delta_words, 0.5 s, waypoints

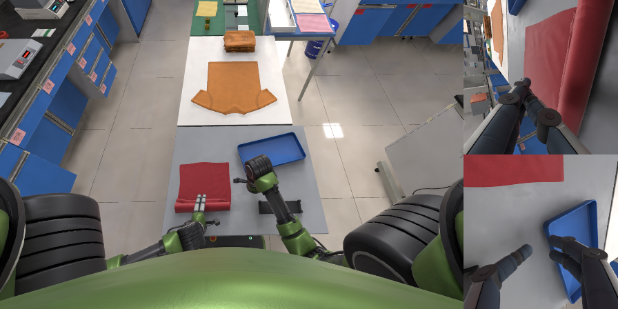R 91 807 288, -1 88 47, -2 -47 88, 22, tips 0 -20 146, 12 19 147, -12 19 146. L -132 816 175, -2 56 83, 1 83 -56, 0, tips 0 -21 144, 12 -23 158, -12 -23 158. Base. Head 0 63. Camera 1694, 0 89 45, 100 0 0

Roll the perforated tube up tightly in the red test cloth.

R right 0t500500500i500500500m500500500 L down 53 near 4 ccw 1t500481483i500511499m500508499 B500500500 E499500
